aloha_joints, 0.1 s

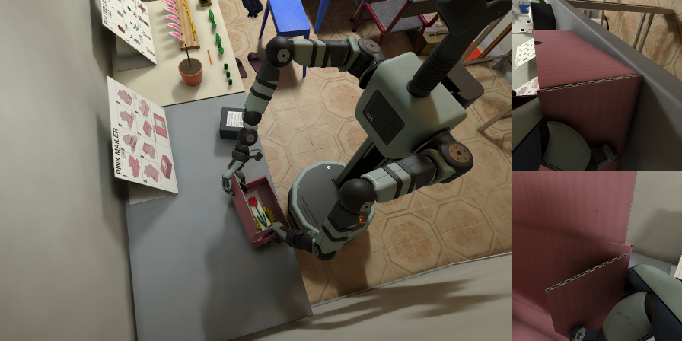R joints 106 20 26 86 -17 10 -1, 612 -53 137, 3 71 -71, 100 -3 1, 28, tips 11 16 104, 17 56 105, 4 57 105, -11 59 102. L joints 96 -7 -23 82 -57 25 -98, 566 132 22, 63 2 -78, 1 100 3, 3, tips 13 -26 103, 17 -42 104, 3 -42 104, -10 -43 103. Torso joints 779. Base. Camera 752 297 1161, -21 -35 -91, -90 43 4
[1.682, -0.115, -0.405, 1.425, -1.003, 0.436, -1.711, 0.04, 0.013, -0.026, 0.103, 0.017, -0.042, 0.104, 0.003, -0.042, 0.104, -0.010, -0.043, 0.103, 1.856, 0.349, 0.454, 1.505, -0.290, 0.166, -0.022, 0.35, 0.011, 0.016, 0.104, 0.017, 0.056, 0.105, 0.004, 0.057, 0.105, -0.011, 0.059, 0.102, 0.779, 0.000, 0.000, 0.000]

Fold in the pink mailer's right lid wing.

[1.649, -0.104, -0.399, 1.405, -1.001, 0.468, -1.740, 0.00, 0.019, -0.065, 0.080, 0.016, -0.020, 0.091, 0.004, -0.032, 0.099, -0.009, -0.035, 0.100, 1.845, 0.336, 0.461, 1.478, -0.282, 0.156, -0.011, 0.31, 0.013, 0.016, 0.104, 0.018, 0.056, 0.105, 0.004, 0.052, 0.105, -0.011, 0.053, 0.102, 0.778, 0.000, 0.000, 0.000]
